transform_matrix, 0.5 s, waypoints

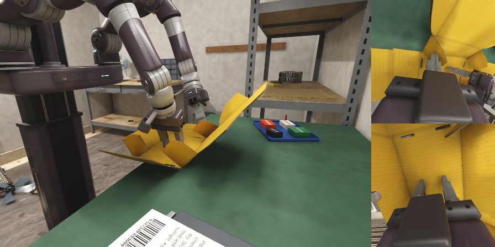R 497 -2 879, -2 35 -94, 100 5 0, 43. L 553 110 921, 42 -36 -83, 5 -91 41, 0. Base. Camera 796 -506 1126, -43 85 -29, 90 44 -2
right matrix: -0.050 0.999 -0.019 0.497 0.935 0.053 0.350 -0.002 0.351 0.000 -0.936 0.879; gripper: 0.043
left matrix: 0.905 0.047 0.422 0.553 0.213 -0.910 -0.356 0.110 0.367 0.412 -0.834 0.921; gripper: 0.000
base: 0.000 0.000 0.000

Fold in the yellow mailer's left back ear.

right matrix: -0.047 0.999 -0.026 0.495 0.935 0.053 0.351 -0.002 0.352 -0.007 -0.936 0.870; gripper: 0.044
left matrix: 0.895 0.071 0.441 0.565 0.245 -0.904 -0.350 0.093 0.374 0.421 -0.826 0.921
